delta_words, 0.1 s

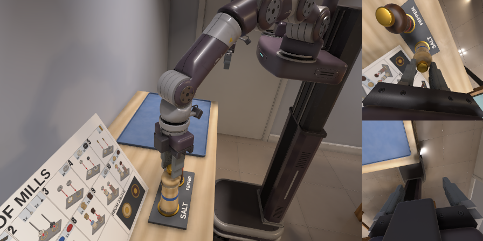R 275 367 1216, 0 100 0, 16 0 99, 94. L 7 415 440, 1 100 0, 63 -1 -78, 33. Base. Camera 1431, 4 52 85, 100 -8 0

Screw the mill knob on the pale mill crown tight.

R right 0 L near 1 tipaway 0 close 33 B500500500
